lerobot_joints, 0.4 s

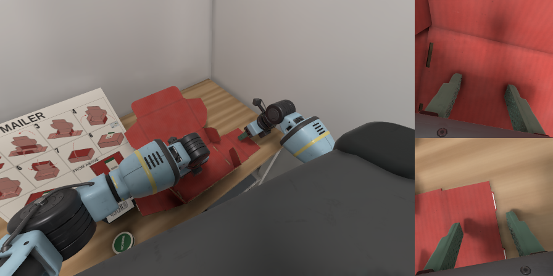R joints 30 36 -5 94 46 -76 -5, 508 -388 27, 39 19 -90, 21 -97 -12, 60. L joints 78 -8 -91 69 46 -82 92, 457 -102 17, 25 5 -97, 19 -98 0, 59. Torso joints 463. Base. Head -25 52. Camera 143 -31 614, 56 -26 -79, -42 -91 0
{"right_j1.pos": 29.6, "right_j2.pos": 36.0, "right_j3.pos": -5.1, "right_j4.pos": 93.9, "right_j5.pos": 45.9, "right_j6.pos": -76.0, "right_j7.pos": -4.6, "right_grip.pos": 54, "left_j1.pos": 78.4, "left_j2.pos": -7.5, "left_j3.pos": -91.2, "left_j4.pos": 68.9, "left_j5.pos": 45.6, "left_j6.pos": -82.4, "left_j7.pos": 91.5, "left_grip.pos": 54, "t1.pos": 463.3, "forward.pos": 0.0, "left.pos": 0.0, "turn_left.pos": 0.0, "pan.pos": -25.1, "tilt.pos": 51.9}

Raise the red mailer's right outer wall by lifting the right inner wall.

{"right_j1.pos": 29.6, "right_j2.pos": 35.5, "right_j3.pos": -5.7, "right_j4.pos": 92.1, "right_j5.pos": 45.1, "right_j6.pos": -74.4, "right_j7.pos": -5.5, "right_grip.pos": 54, "left_j1.pos": 77.8, "left_j2.pos": -8.0, "left_j3.pos": -91.7, "left_j4.pos": 66.9, "left_j5.pos": 45.4, "left_j6.pos": -81.2, "left_j7.pos": 90.9, "left_grip.pos": 55, "t1.pos": 462.5, "forward.pos": 0.0, "left.pos": 0.0, "turn_left.pos": 0.0, "pan.pos": -25.0, "tilt.pos": 51.9}
